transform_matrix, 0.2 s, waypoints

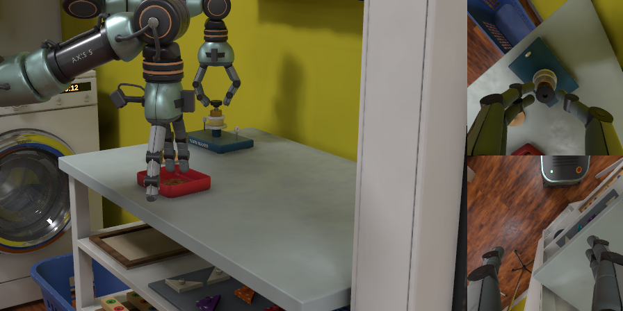R 518 -194 159, 0 0 -100, 0 100 0, 126, tips 0 -75 146, 12 74 147, -12 74 147. L 437 602 117, 0 -1 -100, 100 8 0, 33, tips 0 26 145, 12 -24 147, -12 -24 147. Base. Camera 816 -1285 503, -17 95 -27, 98 17 0
right matrix: -1.000 0.000 -0.002 0.518 0.000 1.000 -0.001 -0.194 0.002 -0.001 -1.000 0.159; gripper: 0.126; thumb: 0.000 -0.075 0.146; index: 0.012 0.074 0.147; middle: -0.012 0.074 0.147
left matrix: -0.078 0.997 0.001 0.437 0.997 0.078 -0.007 0.602 -0.007 0.001 -1.000 0.117; gripper: 0.033; thumb: 0.000 0.026 0.145; index: 0.012 -0.024 0.147; middle: -0.012 -0.024 0.147
base: 0.000 0.000 0.000

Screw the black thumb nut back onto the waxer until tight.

right matrix: -1.000 0.000 -0.001 0.518 0.000 1.000 0.000 -0.194 0.001 0.000 -1.000 0.159
left matrix: -0.075 0.997 0.001 0.436 0.997 0.075 -0.007 0.602 -0.007 0.000 -1.000 0.117; gripper: 0.032; thumb: 0.000 0.024 0.145; index: 0.012 -0.022 0.146; middle: -0.012 -0.022 0.147
